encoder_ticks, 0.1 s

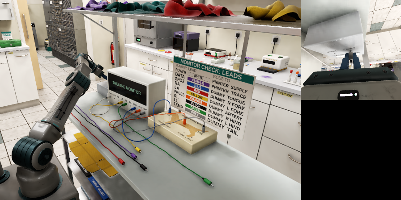R joints -31 60 59 47 -94 81 -99, 644 497 955, 73 -10 -68, 13 99 0, 12. Torso joints 352. Base. Camera -20 -827 1437, 56 72 -40, 79 -61 1
1699,2730,2722,2584,975,2972,917,12,352,0,0,2048

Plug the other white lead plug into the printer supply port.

1699,2737,2719,2587,978,2969,921,0,352,0,0,2048
